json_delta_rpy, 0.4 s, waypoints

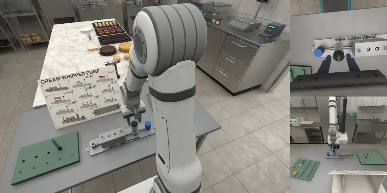R 437 7 116, 0 0 -100, 0 100 0, 45. Base. Camera 1 119 715, 68 -27 -68, -37 -93 0

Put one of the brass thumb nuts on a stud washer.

{"arm": {"position": {"x": 8.2, "y": -33.9, "z": 45.2}, "rotation": {"roll": 0.0, "pitch": -0.1, "yaw": 7.3}, "grip": 0.38}}
